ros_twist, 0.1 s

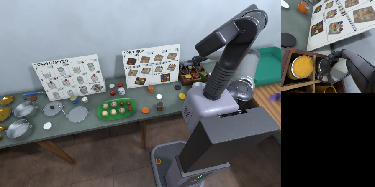R 555 -173 66, -1 0 -100, 64 77 -1, 44, tips 12 11 104, 20 67 105, 5 67 106, -8 36 47. Base. Camera -264 340 916, 62 -11 -78, -20 -98 -2

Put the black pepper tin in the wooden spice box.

twist: {linear: {x: 0.000, y: 0.000, z: 0.000}, angular: {x: 0.00, y: 0.00, z: 0.00}}
gripper: {position: 0.051}
thumb: {thumb_x: 0.000, thumb_y: 0.000, thumb_z: 0.000}
index: {index_x: 0.000, index_y: 0.000, index_z: 0.000}
middle: {middle_x: 0.000, middle_y: 0.000, middle_z: 0.000}
ring: {ring_x: 0.000, ring_y: -0.005, ring_z: 0.020}
cmd_vel: {linear: {x: 0.000, y: 0.000}, angular: {z: 0.00}}
